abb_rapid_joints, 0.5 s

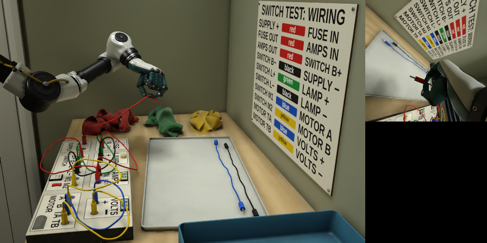R joints 29 40 76 -19 -103 50, 391 -645 192, -38 -26 -89, 17 -96 20, 0, tips 17 37 106, 19 52 107, 6 45 63, -10 43 56, -22 42 51. Torso joints 348. Base. Camera -646 -1198 503, 87 38 -31, 40 -92 0
MoveAbsJ [28.5,40.1,76.4,-19.3,-103.2,49.6], vmax, fine, tool0;
g_MoveTo 0.0;
Set_thumb [17.2,37.3,105.8];
Set_index [19.2,51.8,107.4];
Set_middle [6.3,45.1,62.7];
Set_ring [-10.5,43.1,55.6];
Set_little [-22.1,41.9,50.5];
Set_torso [347.6];
Set_base [0.0,0.0,0.0];

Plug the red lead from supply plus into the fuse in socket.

MoveAbsJ [24.3,40.3,81.6,-19.4,-104.2,46.2], vmax, fine, tool0;
Set_thumb [18.5,47.4,100.4];
Set_index [21.5,41.1,100.5];
Set_ring [-10.7,43.4,55.4];
Set_little [-21.4,41.0,51.1];
